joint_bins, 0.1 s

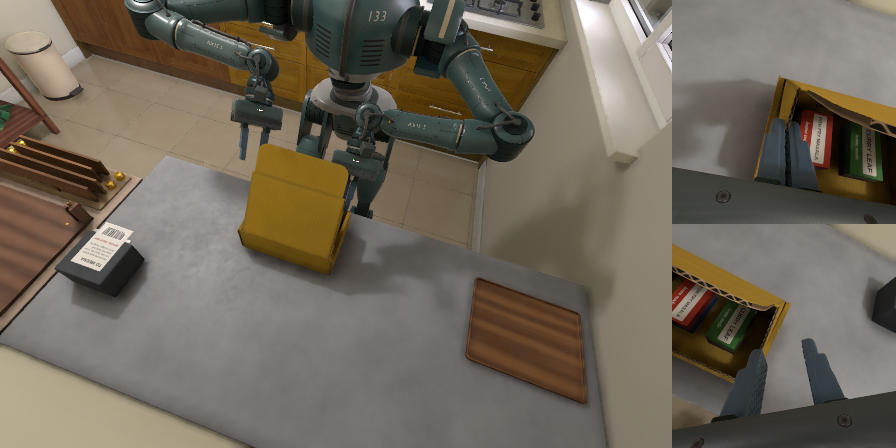R joints 91 49 -99 138 38 -79 55, 441 -132 201, 71 11 -70, 50 -78 39, 34. L joints 78 40 -96 129 26 -87 95, 468 114 157, 74 0 -67, 2 -100 2, 2. Torso joints 425. Base. Camera 929 189 762, -55 -11 -83, -30 95 8

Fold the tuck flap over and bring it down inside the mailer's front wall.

136 131 127 127 139 135 98 78 128 128 128 128 128 128 128 1 128 128 128 128
